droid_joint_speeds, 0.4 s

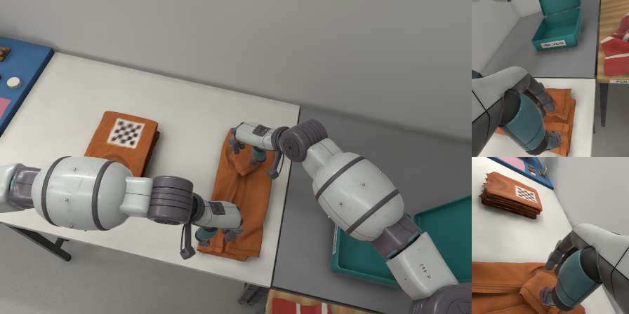R joints -41 114 77 101 105 -47 -15, 785 -307 93, 6 6 -100, 70 71 8, 34, tips 21 31 153, 30 85 155, 6 85 154. L joints 128 16 -84 114 84 -67 33, 538 -224 104, -15 8 -99, -37 92 13, 37, tips 21 -29 153, 30 -87 154, 6 -87 154. Torso joints 271. Base. Camera 295 -201 986, 47 -8 -88, -3 -100 7

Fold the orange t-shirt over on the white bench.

[0.06, 0.05, -0.13, 0.09, -0.33, 0.01, 0.52, 0.71, 0.000, 0.000, 0.000, 0.000, 0.000, 0.000, 0.000, 0.000, 0.000, -0.01, 0.08, -0.01, 0.14, -0.24, 0.00, 0.52, 0.68, 0.000, 0.000, 0.000, 0.000, 0.000, 0.000, 0.000, 0.000, 0.000, -0.001, 0.000, 0.000, 0.000]
